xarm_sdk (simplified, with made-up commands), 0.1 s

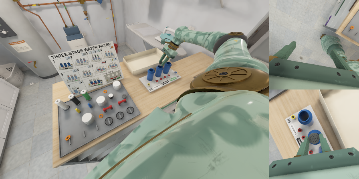R 386 -614 148, 19 35 -92, 88 -48 0, 32. L 318 466 334, 0 0 -100, 0 -100 0, 110. Base. Head -43 52. Camera 98 -51 576, 44 -42 -79, -69 -73 0
right.set_servo_cartesian([385.6, -614.0, 148.3, 179.7, -23.4, 61.3])
right.set_gripper_position(245)
left.set_servo_cartesian([317.6, 466.0, 334.0, -180.0, 0.0, 0.0])
left.set_gripper_position(850)
base.move(0.0, 0.0, 0.0)
head.move(-43.3, 52.4)

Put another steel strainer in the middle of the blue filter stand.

right.set_servo_cartesian([386.0, -614.1, 142.9, 180.3, -23.5, 61.1])
right.set_gripper_position(208)
left.set_servo_cartesian([317.7, 466.2, 333.9, -180.0, 0.0, 0.0])
